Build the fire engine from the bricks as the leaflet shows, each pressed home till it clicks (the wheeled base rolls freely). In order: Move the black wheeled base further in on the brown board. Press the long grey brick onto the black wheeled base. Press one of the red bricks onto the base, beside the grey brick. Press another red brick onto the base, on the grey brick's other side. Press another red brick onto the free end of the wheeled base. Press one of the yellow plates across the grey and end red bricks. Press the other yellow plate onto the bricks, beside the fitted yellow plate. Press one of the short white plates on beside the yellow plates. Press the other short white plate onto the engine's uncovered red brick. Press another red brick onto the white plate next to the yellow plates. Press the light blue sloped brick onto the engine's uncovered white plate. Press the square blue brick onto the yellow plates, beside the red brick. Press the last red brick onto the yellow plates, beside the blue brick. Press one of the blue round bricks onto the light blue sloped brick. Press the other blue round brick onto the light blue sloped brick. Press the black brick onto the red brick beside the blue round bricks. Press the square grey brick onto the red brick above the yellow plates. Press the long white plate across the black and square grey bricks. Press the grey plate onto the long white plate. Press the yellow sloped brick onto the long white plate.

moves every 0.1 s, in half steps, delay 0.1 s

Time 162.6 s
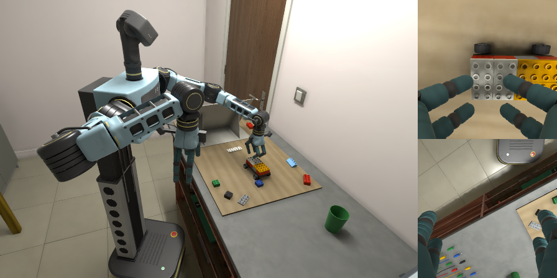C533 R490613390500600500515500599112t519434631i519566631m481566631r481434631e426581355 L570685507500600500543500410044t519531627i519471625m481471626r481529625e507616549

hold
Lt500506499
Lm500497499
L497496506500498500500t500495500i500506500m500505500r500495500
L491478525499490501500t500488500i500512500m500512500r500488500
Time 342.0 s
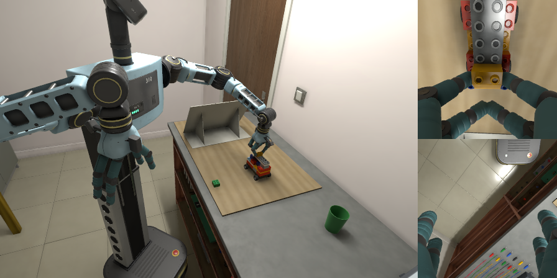C533 R459593351500600500545500589112t519434631i519566631m481566631r481434631e387560337 L571676504497599514409503459025t519520630i519479631m481495625r481505625e517592540

L500518500
L499522502
hold
hold
L498510504
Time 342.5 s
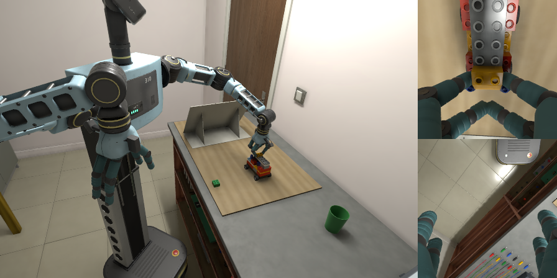C533 R458593350500600500545500589112t519434631i519566631m481566631r481434631e387560337 L571677503498599514409504459024t519520630i519479631m481495625r481505625e517592539

L498506504
L498502504
L498500504
hold
L496500503
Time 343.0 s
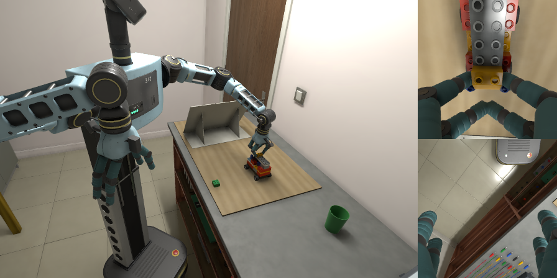C533 R458593350500600500545500589112t519434631i519566631m481566631r481434631e387560337 L571677503497599514409503459024t519520630i519479630m481495625r481505625e517592539

hold
L496500503
hold
hold
hold
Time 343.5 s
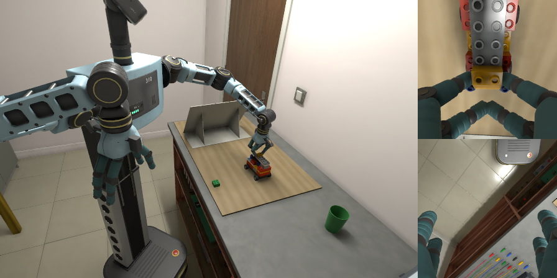C533 R459593351500600500545500589112t519434631i519566631m481566631r481434631e387560337 L571677504497599514409503459025t519520630i519479630m481495625r481505625e517592539

hold
hold
L497498501t500488497i500522491m500510495r500490495
Lt500501500i500501500m500499500r500499500
L497496501t500502500i500498500m500498500r500502500
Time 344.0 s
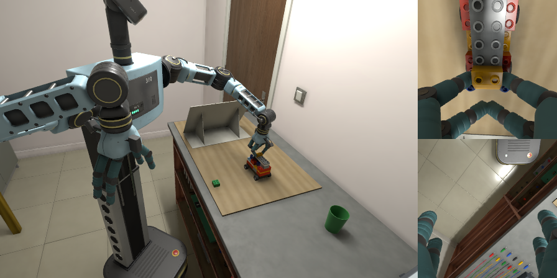C533 R459593351500600500545500589112t519434631i519566631m481566631r481434631e387560337 L571677504497599514409503459025t519521630i519479631m481494625r481505625e517592539

L499492502t500504500i500496500m500496500r500504500
L499480502t500510501i500490500m500485503r500516503
L495468502t500524500i500476499m500470505r500531505
L472458510498500504500t500519501i500482500m500470505r500530505
L446452518497500505500t500511500i500488500m500477503r500523503
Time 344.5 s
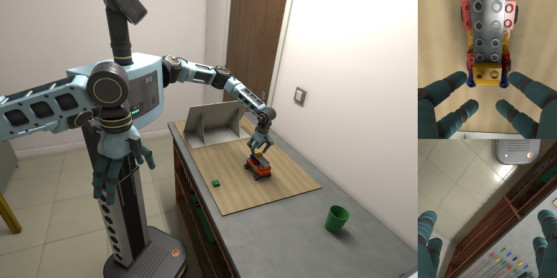C533 R459593351500600500545500589112t519434631i519566631m481566631r481434631e387560337 L571675504497599514409503459046t519532631i519469631m481482628r481518628e517591540

L415444531m500487501r500513501
L390436538
L373428544
L366426545m500498500r500502500
L368428544
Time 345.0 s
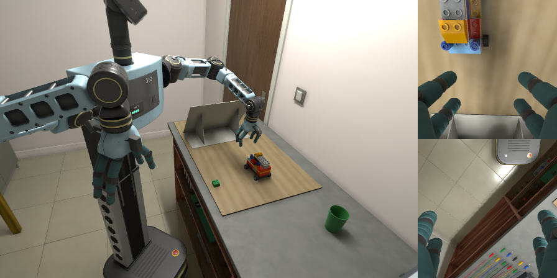C533 R459592351500600500545500589112t519434631i519566631m481566631r481434631e387560337 L554662510496599513409502459069t519543631i519457631m481458631r481542631e508584554

L380436539
L400446532
L422458525
L447472517
hold
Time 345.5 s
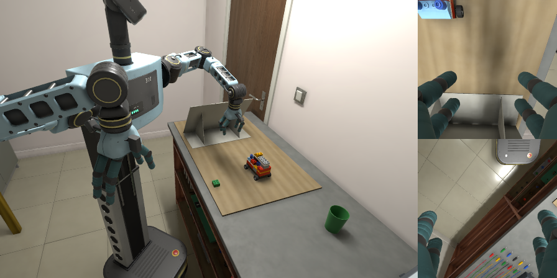C533 R458592351500600500545500589112t519434631i519566631m481566631r481434631e387560337 L534651516496599513409501459069t519543631i519457631m481457631r481543631e492574567

hold
L495498502501500503500
hold
hold
hold
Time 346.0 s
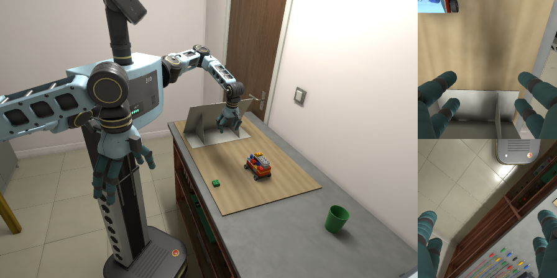C533 R459593351500600500545500589112t519434631i519566631m481566631r481434631e387560337 L531650517494599513409500459069t519543631i519457631m481457631r481543631e490573568

hold
hold
hold
hold
hold
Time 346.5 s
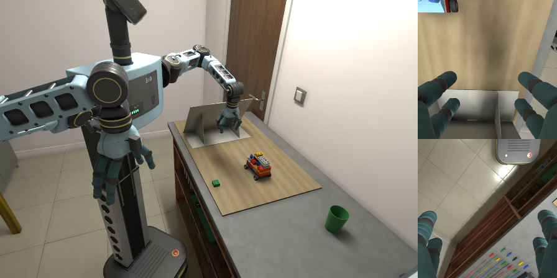C533 R459592351500600500545500589112t519434631i519566631m481566631r481434631e387560337 L531650517494599513409500459069t519543631i519457631m481457631r481543631e490573568

hold
hold
hold
hold
hold
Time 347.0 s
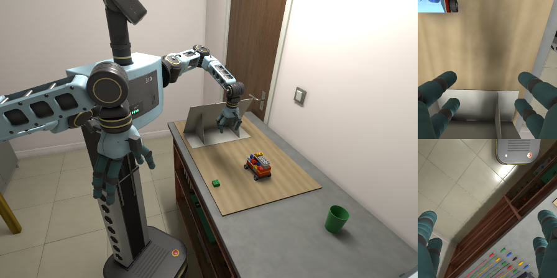C533 R459593351500600500545500589112t519434631i519566631m481566631r481434631e387560337 L531650517494599513409500459069t519543631i519457631m481457631r481543631e490573568

done
